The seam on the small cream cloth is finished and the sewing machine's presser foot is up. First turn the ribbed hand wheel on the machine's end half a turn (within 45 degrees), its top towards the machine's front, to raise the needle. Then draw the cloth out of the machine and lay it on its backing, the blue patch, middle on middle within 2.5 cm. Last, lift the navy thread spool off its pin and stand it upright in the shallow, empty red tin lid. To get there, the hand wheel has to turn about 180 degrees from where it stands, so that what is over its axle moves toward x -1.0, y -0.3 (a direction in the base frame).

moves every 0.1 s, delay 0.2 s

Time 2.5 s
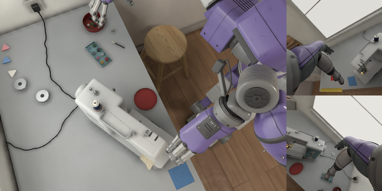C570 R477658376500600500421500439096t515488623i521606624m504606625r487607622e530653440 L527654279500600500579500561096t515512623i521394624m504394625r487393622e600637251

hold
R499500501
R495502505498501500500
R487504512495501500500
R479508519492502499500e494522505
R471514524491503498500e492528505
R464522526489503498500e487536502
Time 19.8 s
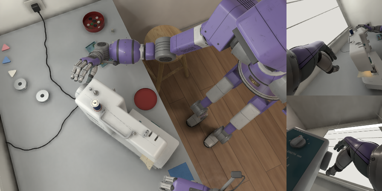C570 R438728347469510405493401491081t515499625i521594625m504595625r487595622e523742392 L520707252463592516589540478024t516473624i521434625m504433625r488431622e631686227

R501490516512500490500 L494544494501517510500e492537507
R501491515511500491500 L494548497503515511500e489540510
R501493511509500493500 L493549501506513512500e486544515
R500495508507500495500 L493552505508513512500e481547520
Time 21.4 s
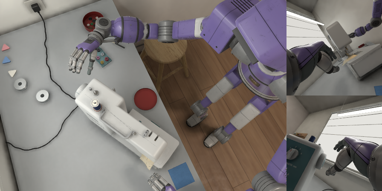C570 R439723357474541413474410465081t515499625i521594625m504595625r487595622e526738412 L512759256446563556543578454028t515475625i521432625m504431625r488431622e608730248

L494514510503502502500
L490518515504502503500
L488518516503502503500
R500500501 L488513517502502502500
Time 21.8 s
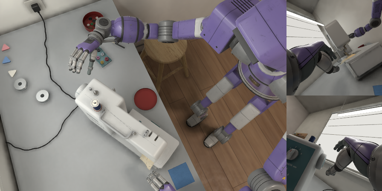C570 R439723357474541413474410465081t515499625i521594625m504595625r487595622e526738412 L510763259446560559541580456028t515475625i521432625m504431625r488431622e605731250

L490508516
L492504513
L495501509
L497500504
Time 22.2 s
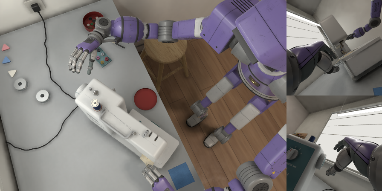C570 R439723357474541413474410465081t515499625i521594625m504595625r487595622e526738412 L506768266446557561538582457028t515475625i521432625m504431625r488431622e596732257

hold
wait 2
Lt500494500i500505500m500505500r500505500
hold
Lt500494500i500505500m500505500r500505500
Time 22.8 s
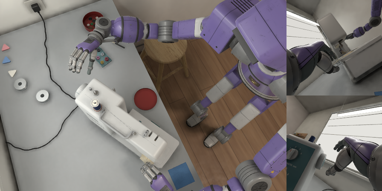C570 R439723357474541413474410465081t515499625i521594625m504595625r487595622e526738412 L504768267446557561538582457028t515475625i521432625m504431625r488431622e595733258

Lt500495500i500505500m500505500r500505500
Lt500495500i500505500m500505500r500505500
Lt500495500i500505500m500505500r500505500
Lt500495500i500506500m500505500r500505500
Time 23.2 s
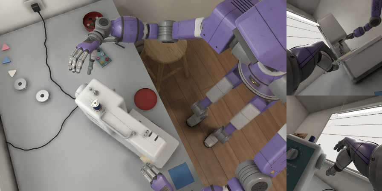C570 R439723357474541413474410465081t515499625i521594625m504595625r487595622e526738412 L504768267446557561538582457015t515468625i521438625m504438625r488437622e595733258

Lt500495500i500506500m500505500r500505500
Lt500495500i500506500m500505500r500505500
Lt500495500i500506500m500505500r500505500
Lt500494500i500506499m500505500r500505500
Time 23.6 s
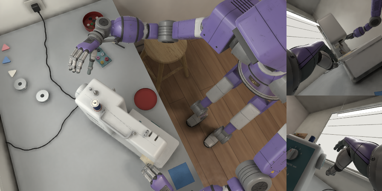C570 R439723357474541413474410465081t515499625i521594625m504595625r487595622e526738412 L504768267446557561538582457004t515462625i521444626m504443625r488443622e595733258

Lt500493499i500507498m500505500r500506500
Lt501492497i499507498m500502499
Lt502478492i498515494m500507497
Lt504466486i497520491m501509495
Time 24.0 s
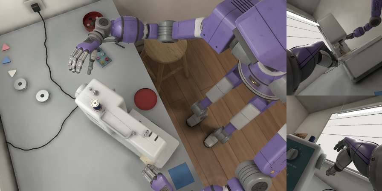C570 R439723357474541413474410465081t515499625i521594625m504595625r487595622e526738412 L504768267446557561538582457000t515460626i522448626m504450626r487450622e595733258

Lt505464483i497522489m501509495
L501499499500499500500
L504499497499498499500t505469484i496521490m501509495
L507499494499497498500
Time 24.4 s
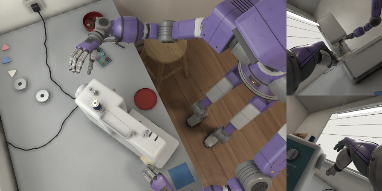C570 R439723357474541413474410465081t515499625i521594625m504595625r487595622e526738412 L504768267446558561538582457000t513453624i522450626m504452625r488453622e595733258

L510498492498496498500
L512497490497494498500
L514496489497493497500t504470485e533503486
L514496489498494497500e529500487
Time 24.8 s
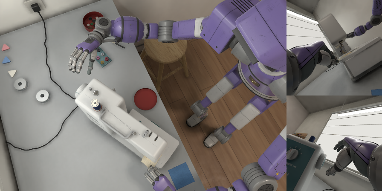C570 R439723357474541413474410465081t515499625i521594625m504595625r487595622e526738412 L507767265445560558542580457000t515452624i523449626m507452625r488453622e602735255

L511497491498495498500
L507499494
hold
hold
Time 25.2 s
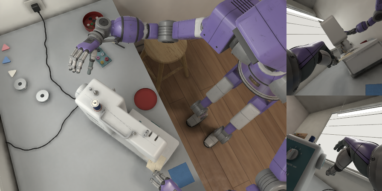C570 R439723357474541413474410465081t515499625i521594625m504595625r487595622e526738412 L512766260442564551549577458000t515452624i523449626m507452625r488453622e614735250

hold
hold
hold
hold
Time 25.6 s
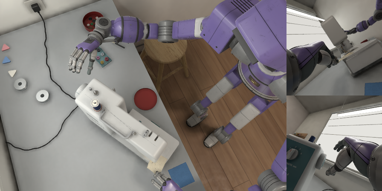C570 R439723357474541413474410465081t515499625i521594625m504595625r487595622e526738412 L513766260442564550549577458000t515452624i523449626m507452625r488453622e615736250

hold
hold
hold
hold
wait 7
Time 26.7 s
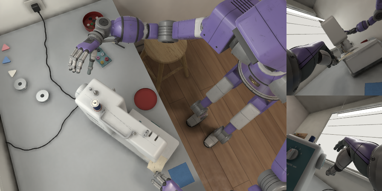C570 R439723357474541413474410465081t515499625i521594625m504595625r487595622e526738412 L513766260442564550549577458000t515452624i523449626m507452625r488453622e615736250

L508501500499495499500
L516503500499491498500
L525504500498487496500
L528504500498484496500
L531506499497482496500
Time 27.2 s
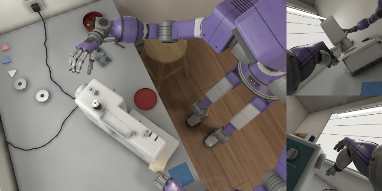C570 R439723357474541413474410465081t515499625i521594625m504595625r487595622e526738412 L516767260440566546553575461000t515452624i523449626m507452625r488453622e622737250

L530507499497482496500
L528507498498483495500
L526510497498484494500
L524513495498484492500
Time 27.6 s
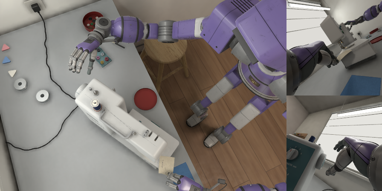C570 R439723357474541413474410465081t515499625i521594625m504595625r487595622e526738412 L528769259435571528566570472000t515452624i523449626m507452625r488453622e644736250

L523515494498485490500
L520515493499486491500
L518514492499487491500
L515512493499489492500e502478486
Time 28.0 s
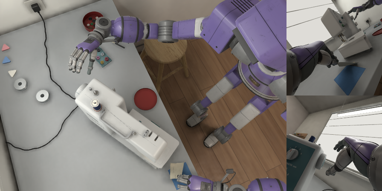C570 R439723357474541413474410465081t515499625i521594625m504595625r487595622e526738412 L538774257440579511578561487000t515452624i523449626m507452625r488453622e656730247

L512510493499491494500e501485491
L509509496499494495500e500492495
L506505497499496497500e500494496
L504503498
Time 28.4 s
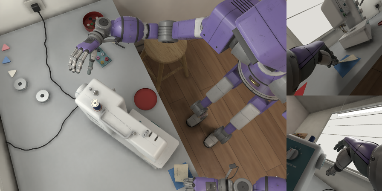C570 R439723357474541413474410465081t515499625i521594625m504595625r487595622e526738412 L545780254448585501585552500000t515452624i523449626m507452625r488453622e658721242

L501502500500499499500
hold
hold
hold
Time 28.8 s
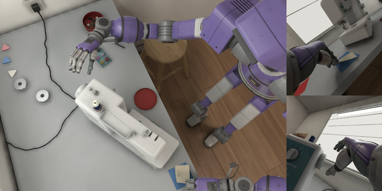C570 R439723357474541413474410465081t515499625i521594625m504595625r487595622e526738412 L547781253450587499587550503000t515452624i523449626m507453625r488453622e658719241

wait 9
Lt503472486i496521491m498508496r500499500
Lt502488494i497509496m497498499r499492501
Lt500513500i499491499m498483501r499476502
Lt501527501i501478500m499474500r499478500
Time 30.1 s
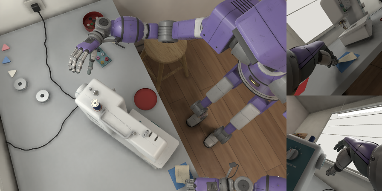C570 R439723357474541413474410465081t515499625i521594625m504595625r487595622e526738412 L547781253450587499587550503000t515452624i523448626m507453625r488453622e658719241

Lt502527501i501478499m500477502r501486499
Lt501521500i499484499m500488500r501492498
Lt500508500i498495500
Li499500500
